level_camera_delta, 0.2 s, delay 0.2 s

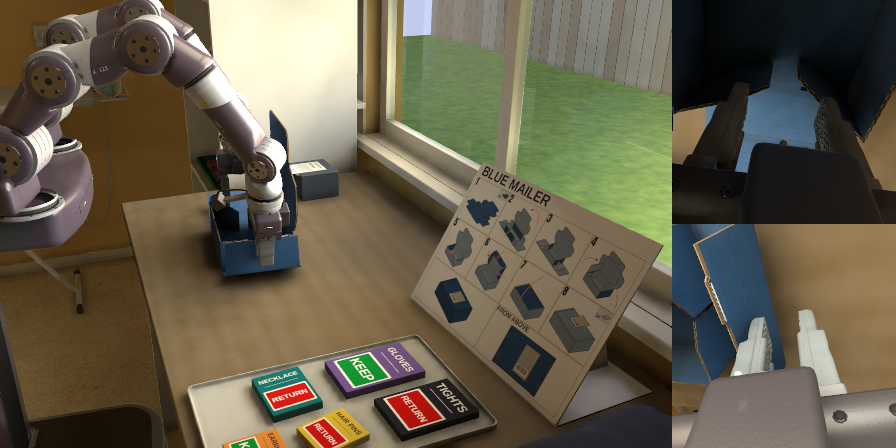R -148 586 1215, -8 96 26, 26 27 -93, 24. L -236 587 1527, 1 100 0, -97 1 -25, 55. Base. Camera 667, 0 39 92, 100 1 0

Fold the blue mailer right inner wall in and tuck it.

R485483559495499498548 L499509502500500500501 B500500500
